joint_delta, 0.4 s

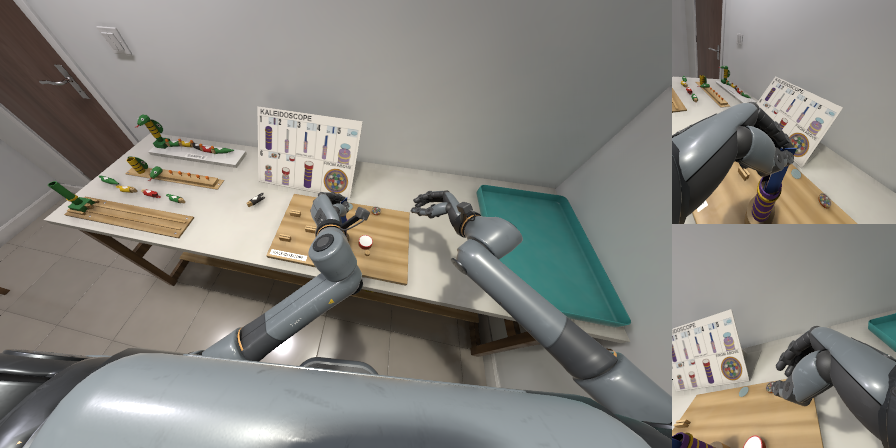R joints -2 52 -25 118 21 -28 94, 568 -192 208, 32 75 -57, 92 -39 0, 16, tips 17 31 124, 25 63 124, 6 63 125, -13 40 67. L joints 2 14 -49 115 -49 -71 125, 526 25 249, 71 -43 -56, -59 -80 -13, 0, tips 17 -39 123, 24 -53 125, 6 -52 124, -13 -42 56. Torso joints 741. Base. Head 5 54. Camera 123 6 706, 58 5 -81, 9 -100 0

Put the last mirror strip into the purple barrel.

Rt500500500i500500500r500500500 L497502499491495508510500t502482493i499511496m500508496r500501500 B500500500
